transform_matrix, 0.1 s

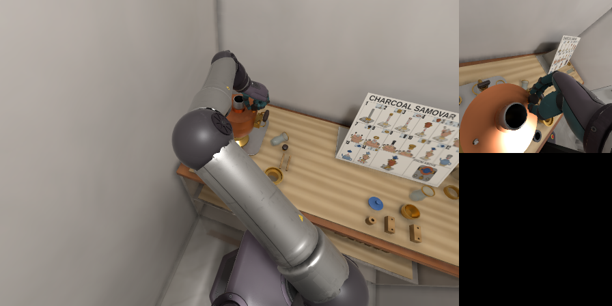R 568 291 257, 1 0 -100, 53 -85 0, 19, tips 15 30 124, 23 64 125, 6 64 124, -10 42 56, -22 42 51. Base. Camera 6 181 857, 48 18 -86, 35 -94 0
matrix: 0.848 0.530 0.006 0.568 0.530 -0.848 0.003 0.291 0.006 0.001 -1.000 0.257; gripper: 0.019; thumb: 0.015 0.030 0.124; index: 0.023 0.064 0.125; middle: 0.006 0.064 0.124; ring: -0.010 0.042 0.056; little: -0.022 0.042 0.051
base: 0.000 0.000 0.000

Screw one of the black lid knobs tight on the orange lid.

matrix: 0.839 0.545 0.003 0.568 0.545 -0.839 0.002 0.290 0.004 0.000 -1.000 0.258; gripper: 0.005; thumb: 0.017 0.043 0.120; index: 0.022 0.057 0.123; middle: 0.006 0.058 0.122; ring: -0.010 0.043 0.056
